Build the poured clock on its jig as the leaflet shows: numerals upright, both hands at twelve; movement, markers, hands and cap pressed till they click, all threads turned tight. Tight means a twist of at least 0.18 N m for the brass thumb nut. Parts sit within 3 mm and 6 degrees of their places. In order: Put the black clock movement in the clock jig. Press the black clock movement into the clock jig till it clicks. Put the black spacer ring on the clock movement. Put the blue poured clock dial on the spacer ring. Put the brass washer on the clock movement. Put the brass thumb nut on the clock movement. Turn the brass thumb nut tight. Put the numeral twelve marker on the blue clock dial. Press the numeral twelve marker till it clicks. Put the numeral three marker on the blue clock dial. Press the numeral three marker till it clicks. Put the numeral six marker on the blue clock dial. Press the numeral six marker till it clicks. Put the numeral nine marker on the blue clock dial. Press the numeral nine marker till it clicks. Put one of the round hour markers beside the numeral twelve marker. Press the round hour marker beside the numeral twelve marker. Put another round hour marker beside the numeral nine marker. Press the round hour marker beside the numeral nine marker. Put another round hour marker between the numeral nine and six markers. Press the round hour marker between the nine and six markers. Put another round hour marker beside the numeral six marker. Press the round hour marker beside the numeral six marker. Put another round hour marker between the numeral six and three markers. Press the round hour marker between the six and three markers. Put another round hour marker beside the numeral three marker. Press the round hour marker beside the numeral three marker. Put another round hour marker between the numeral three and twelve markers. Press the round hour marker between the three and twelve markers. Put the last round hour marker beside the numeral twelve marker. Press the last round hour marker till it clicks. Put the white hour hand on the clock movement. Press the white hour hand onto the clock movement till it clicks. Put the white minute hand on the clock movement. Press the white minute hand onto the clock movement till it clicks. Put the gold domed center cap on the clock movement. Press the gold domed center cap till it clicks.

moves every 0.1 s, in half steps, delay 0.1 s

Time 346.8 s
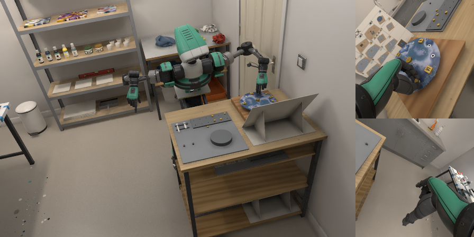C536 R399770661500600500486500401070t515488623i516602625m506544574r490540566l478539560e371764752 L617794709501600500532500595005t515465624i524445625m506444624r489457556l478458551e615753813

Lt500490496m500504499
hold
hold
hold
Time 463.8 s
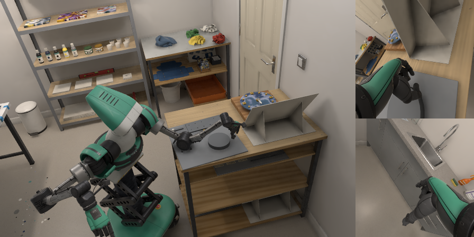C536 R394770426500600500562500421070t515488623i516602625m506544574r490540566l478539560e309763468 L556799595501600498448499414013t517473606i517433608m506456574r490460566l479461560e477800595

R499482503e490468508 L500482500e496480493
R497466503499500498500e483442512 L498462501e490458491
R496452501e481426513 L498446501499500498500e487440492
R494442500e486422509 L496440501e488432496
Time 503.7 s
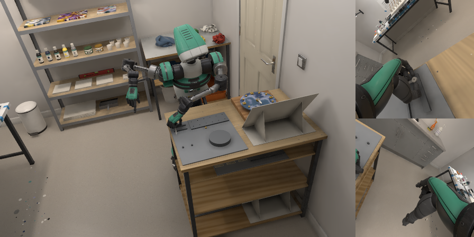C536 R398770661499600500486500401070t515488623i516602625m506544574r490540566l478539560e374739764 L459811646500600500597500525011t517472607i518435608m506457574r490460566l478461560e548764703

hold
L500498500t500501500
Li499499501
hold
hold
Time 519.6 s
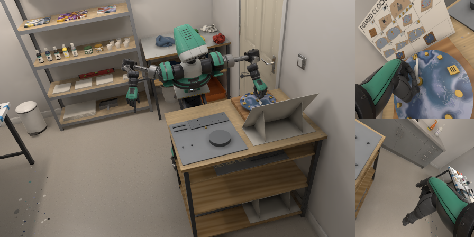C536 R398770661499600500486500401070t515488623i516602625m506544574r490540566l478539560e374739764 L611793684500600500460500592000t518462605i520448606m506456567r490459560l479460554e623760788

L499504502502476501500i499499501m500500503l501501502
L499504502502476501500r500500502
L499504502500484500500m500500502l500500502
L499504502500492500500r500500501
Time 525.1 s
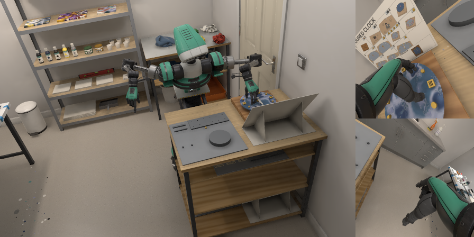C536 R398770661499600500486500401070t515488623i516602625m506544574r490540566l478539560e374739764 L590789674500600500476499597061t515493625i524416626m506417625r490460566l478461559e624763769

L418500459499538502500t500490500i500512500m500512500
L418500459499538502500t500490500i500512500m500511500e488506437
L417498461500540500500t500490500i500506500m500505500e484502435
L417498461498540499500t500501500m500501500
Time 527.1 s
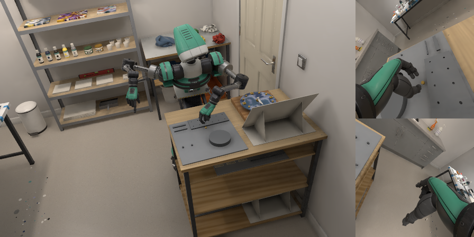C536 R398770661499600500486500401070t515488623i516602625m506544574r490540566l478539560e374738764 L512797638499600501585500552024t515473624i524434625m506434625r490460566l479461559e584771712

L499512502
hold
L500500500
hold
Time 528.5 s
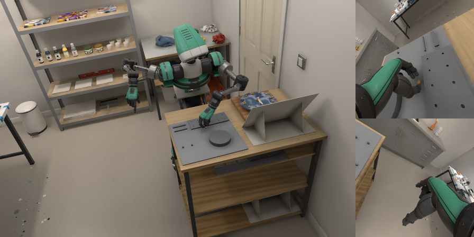C536 R398770661499600500486500401070t515488623i516602625m506544574r490540566l478539560e374739764 L511805638499600500585500552024t515473624i524434625m506434625r490460566l479461559e585774712

L501512498
L501510498
L500510500
L499508502
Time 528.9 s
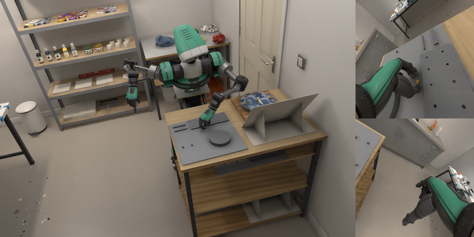C536 R398770661499600500486500401070t515488623i516602625m506544574r490540566l478539560e374739764 L512807637499600500585500553024t515473624i524434625m506434625r490460566l479461559e584775712

L502508501
L502508501
L500508500
L500500500
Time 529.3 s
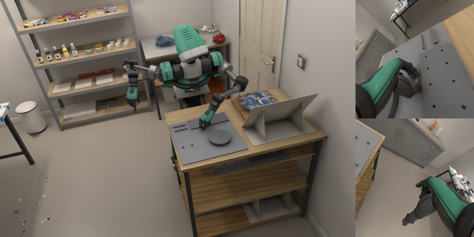C536 R398770661499600500486500401070t515488623i516602625m506544574r490540566l478539560e374738764 L512808637499600500585501552024t515473624i524434625m506434625r490460566l479461559e585776713

hold
Lm500499500
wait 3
Lt500498500i500503500m500503500
Lt500496500i500504500m500504500
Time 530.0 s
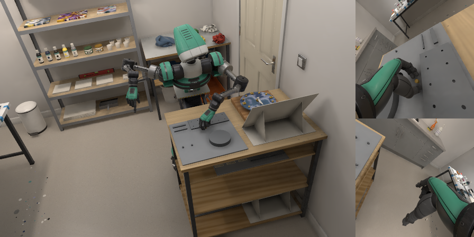C536 R398770661499600500486500401070t515488623i516602625m506544574r490540566l478539560e374739764 L512808637499600500585500552024t515473624i524434625m506434625r490460566l479461559e584776712

Li500505500m500504500
Lt500497500i500505500m500504500
Lt500497501i500506500m500504501
Li500506499m500504500
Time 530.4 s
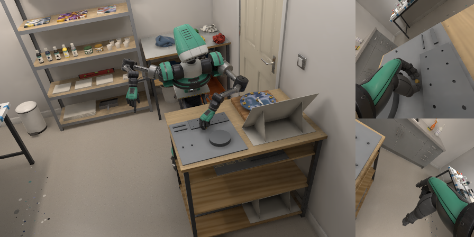C536 R398770661499600500486500401070t515488623i516602625m506544574r490540566l478539560e374739764 L511808637499600500585501552016t515469624i524437626m506439625r490460566l479461559e584776712

Lt500496500i500507499m500505500
Lt500495500i500506500m500506500
Lt500494500i500504500m500505500
Lt500499500i500505500m500501500
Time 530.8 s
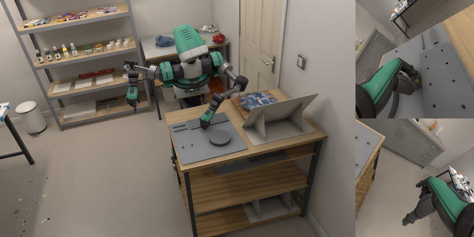C536 R398770661499600500486500401070t515488623i516602625m506544574r490540566l478539560e374739764 L512808637499600500585500552007t515466625i524445626m506444626r490460566l479461559e584776712

Lt500495498i499502499m500503498r500500499
Lt500490496i498503498m500505497r500500497l500500498
Lt501485495i498504498m499507497
Lr500500497l501500497
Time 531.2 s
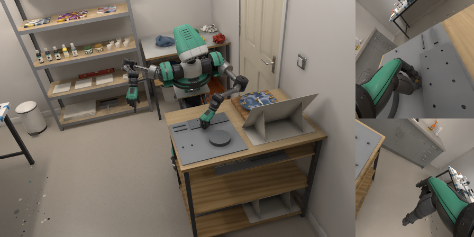C536 R398770661499600500486500401070t515488623i516602625m506544574r490540566l478539560e374739764 L512808637500600500585500552004t516465624i523446625m507445625r490460564l479461558e584776712

Li499505498r500500497
L500500500t500488496m500506497r500500497l501499498
Lr500500497l500500498
hold
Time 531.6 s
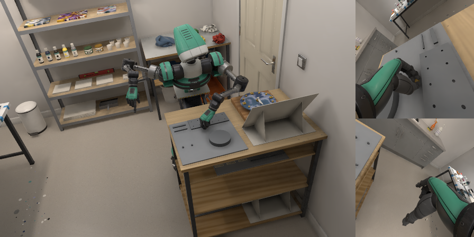C536 R398770661499600500486500401070t515488623i516602625m506544574r490540566l478539560e374739764 L512808637499600500585500552003t516464624i523446625m506445625r490460561l479460555e584776712

Lr500500497l500500498
L500498500
L500490500
L500480500r500499499l500499498
L500470500
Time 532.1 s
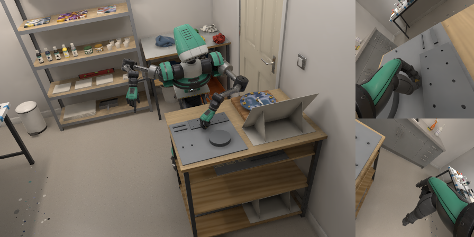C536 R398770661499600500486500401070t515488623i516602625m506544574r490540566l478539560e374739764 L512808637499600500585500552003t516464624i524446625m506445625r491460558l479460553e584775712

L500456500
L500432500t499488496r499499499l500499499
L503412504
L512400508
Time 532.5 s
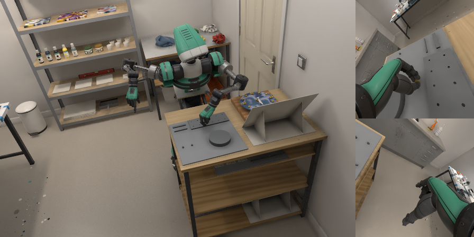C536 R398770661499600500486500401070t515488623i516602625m506544574r490540566l478539560e374739764 L512796637499600500585500552003t515464624i524446625m506445625r490459557l478459551e584769711

L530408516r500498499e515456505
L561438531500498500500e546474524
L586470543500496500500e568496543
L599492547502494501500
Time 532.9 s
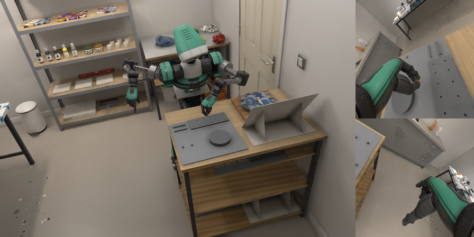C536 R398770661499600500486500401070t515488623i516602625m506544574r490540566l478539560e374739764 L518781641500600500585500553003t515464624i524446625m506445625r490457556l478458551e588764713

L600498550502494501500
L600502550502494501500
L600502551
L600502551503496499500e559504572
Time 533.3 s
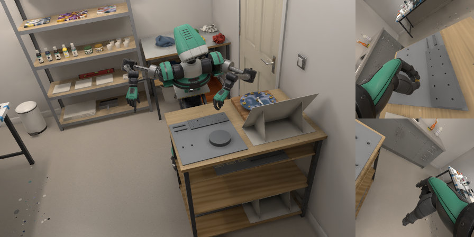C536 R398770661499600500486500401070t515488623i516602625m506544574r490540566l478539560e374738764 L539779650499600500582501557003t515464624i524446625m506445625r490457556l478458551e603766725

L600502550501494498500
L600502550
L600502551502496501500
L600500551502494501500
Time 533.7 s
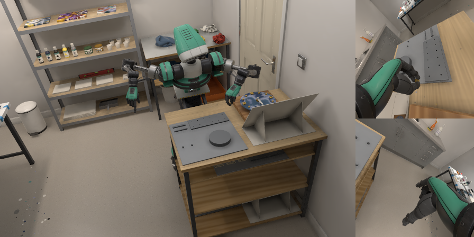C536 R398770661499600500486500401070t515488623i516602625m506544574r490540566l478539560e374739764 L560780660500600499581501559003t515464624i524446625m506445625r490457556l478458551e615768740

L600500550
L599500549503496499500
L599502549503494499500e520486571
L599500549500494500500e516482574
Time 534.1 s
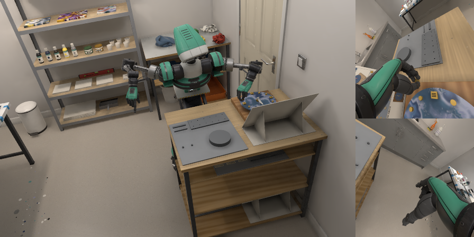C536 R398770661499600500486500401070t515488623i516602625m506544574r490540566l478539560e374739764 L581780670499600500578501562003t515464624i524446625m506445625r490457556l478458551e621767756

L598500551500496500500
L594504549502496501500
L582510541502494501500
L556518526
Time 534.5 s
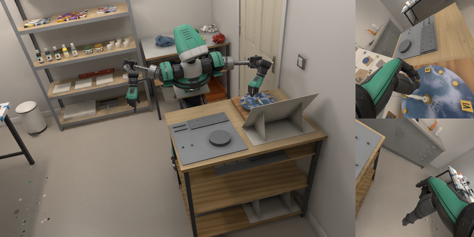C536 R398770661499600500486500401070t515488623i516602625m506544574r490540566l478539560e374738764 L602780680499600500576501565003t515464624i524446625m506445625r490457556l478458551e624764770

L529520514
L511514505
L504506502501500498500
hold
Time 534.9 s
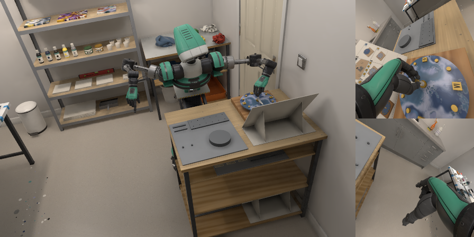C536 R398770661499600500486500401070t515488623i516602625m506544574r490540566l478539560e374738764 L610784684499600500575501566003t515464624i524446625m506445625r490457556l478458551e624763776

hold
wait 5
L502502501
L501506503
L501508503
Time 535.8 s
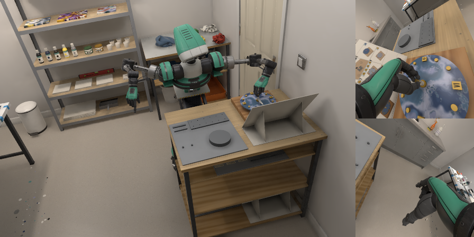C536 R398770661499600500486500401070t515488623i516602625m506544574r490540566l478539560e374738764 L610784684499600500575500566003t515464624i524446625m506445625r490457556l478458551e624763776

L501508503
L502508501
L500508500i499504498m500507496
L500506500
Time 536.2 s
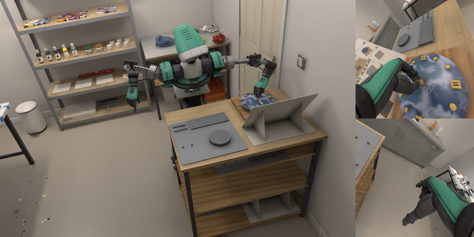C536 R398770661499600500486500401070t515488623i516602625m506544574r490540566l478539560e374738764 L610786684499600500575500566003t515464624i524446625m506445625r490457556l478458551e624763777

L500506500
L500506500
L500500500
hold
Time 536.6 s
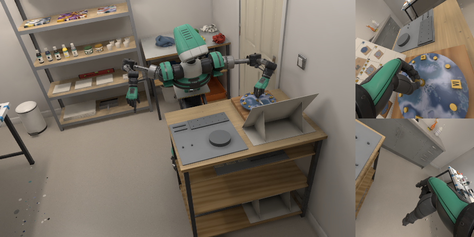C536 R398770661499600500486500401070t515488623i516602625m506544574r490540566l478539560e374738764 L610787684499600500575500566003t515464624i524446625m507445625r490457556l478458551e624763777

hold
hold
hold
L499498502
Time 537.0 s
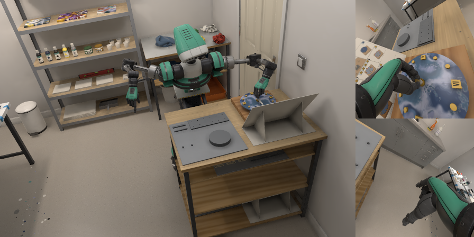C536 R398770661499600500486500401070t515488623i516602625m506544574r490540566l478539560e374738764 L610787684499600500575500566003t515464624i524446625m507445625r490457556l478458551e624763777

hold
hold
L499500502
hold
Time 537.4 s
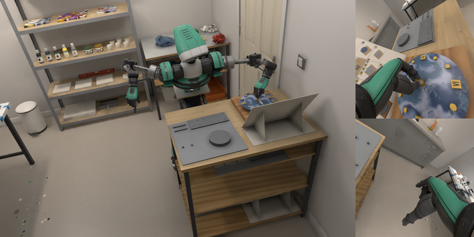C536 R398770661499600500486500401070t515488623i516602625m506544574r490540566l478539560e374738764 L610787684499600500575500566003t515464624i524446625m507445625r490457556l478458551e624763777

hold
L498502499
hold
hold
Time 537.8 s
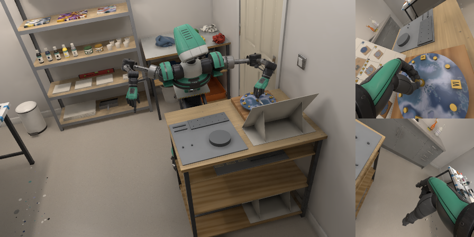C536 R398770661499600500486500401070t515488623i516602625m506544574r490540566l478539560e374738764 L610787684499600500575500566003t515464624i524446625m507445625r490457556l478458551e624763777

L500500500
L502500501
hold
L502500501
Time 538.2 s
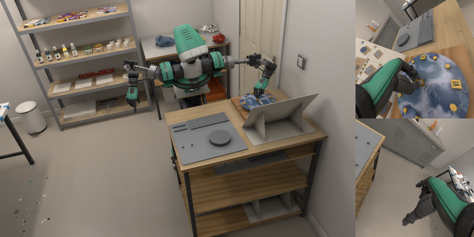C536 R398770661499600500486500401070t515488623i516602625m506544574r490540566l478539560e374738764 L610788684499600500575500566003t515464624i524446625m507445625r490457556l478458551e624763777

L501500503
L499502502
hold
hold
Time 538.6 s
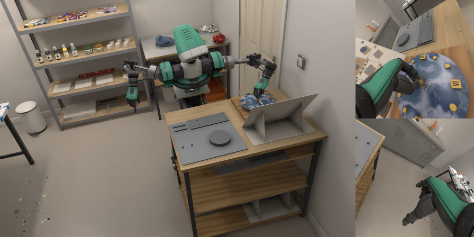C536 R398770661499600500486500401070t515488623i516602625m506544574r490540566l478539560e374738764 L610788684499600500575500566003t515464624i524446625m507445625r490457556l478458551e624763777

L497500501i500503499m499508496
hold
L500500500
hold
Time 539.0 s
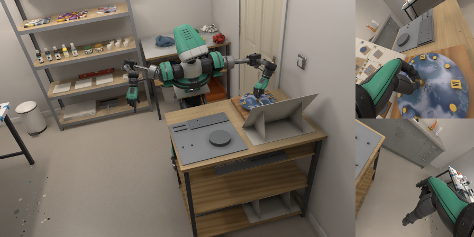C536 R398770661499600500486500401070t515488623i516602625m506544574r490540566l478539560e374738764 L610788684499600500575500566003t515464624i524446625m506445625r490457556l478458551e624763777

Lt500490497i499502500m499507498
Lt500492498m499506498
hold
hold
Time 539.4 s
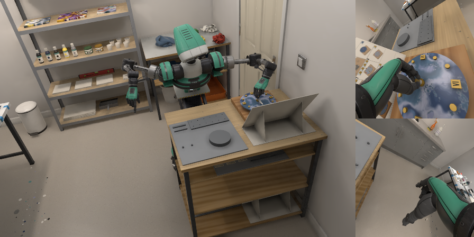C536 R398770661499600500486500401070t515488623i516602625m506544574r490540566l478539560e374738764 L610788684499600500575500566003t515464624i524446625m506445625r490457556l478458551e624763777

hold
L500500500t500494498m500504498
Lt500498500i500501500m500501500
Lt500501500i500499500m500499500
Lt500501500i500498500m500499500
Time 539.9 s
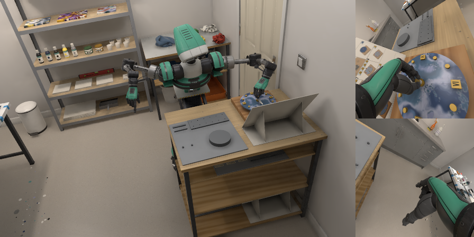C536 R398770661499600500486500401070t515488623i516602625m506544574r490540566l478539560e374738764 L610788684499600500575500566005t515465625i524445626m506445626r490457556l478458551e624763777

Lt500502500i500497500m500498500
Lt500502500i500497500m500497500
Lt500506500i500492500m500492500r500501502l500501501
Lt500504500r500502504l500501503
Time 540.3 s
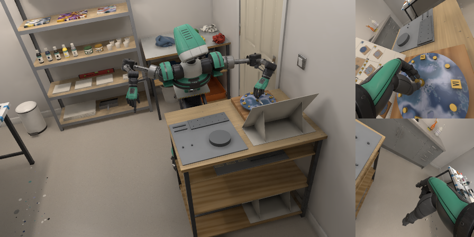C536 R398770661499600500486500401070t515488623i516602625m506544574r490540566l478539560e374738764 L610788684499600500575500566010t515467625i524442626m506441626r490457556l478458551e624763777

Lr500503505l501502506
Lr500501506
L500496500m501500500l500500502
L500482500r500499503l500500502
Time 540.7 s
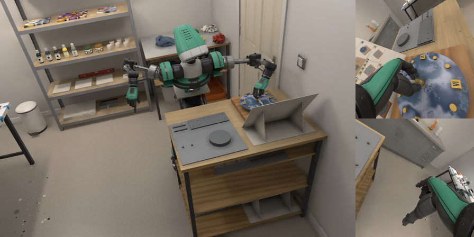C536 R398770661499600500486500401070t515488623i516602625m506544574r490540566l478539560e374738764 L610788684499600500575500566020t515471625i524436626m506435626r490459563l479461556e624763777

L500472500r500500502
L495476496r500500502
L490488489l500500502
L484498482
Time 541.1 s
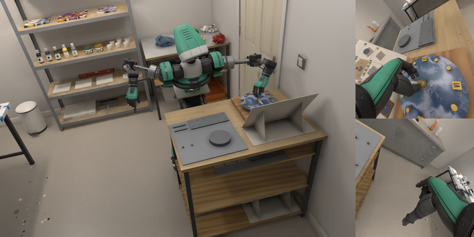C536 R398770661499600500486500401070t515488623i516602625m506544574r490540566l478539560e374738764 L609784684499600500575500566020t515471625i524436626m507436625r490459565l478461558e624763776

L482502478
L487506485
L495508496
L500508500
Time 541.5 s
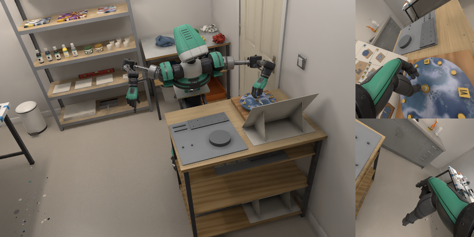C536 R398770661499600500486500401070t515488623i516602625m506544574r490540566l478539560e374738764 L607784680499600501575500566020t515471625i524436626m507436625r490459566l478461559e624764772

L502508501
L500510500
L500514500
L500518500
